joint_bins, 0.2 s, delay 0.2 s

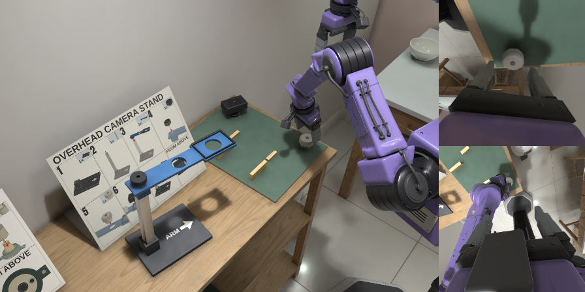R joints 151 -11 38 62 25 -107 73, 488 37 385, 0 0 -100, 0 -100 0, 94. L joints 134 -5 17 96 25 -40 -78, 505 53 75, -2 -31 -95, 100 -3 -1, 72. Torso joints 764. Camera -206 884 1024, 60 -40 -70, -55 -83 0

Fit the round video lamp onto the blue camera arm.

129 129 128 129 128 129 128 255 123 128 128 127 126 132 126 194 128
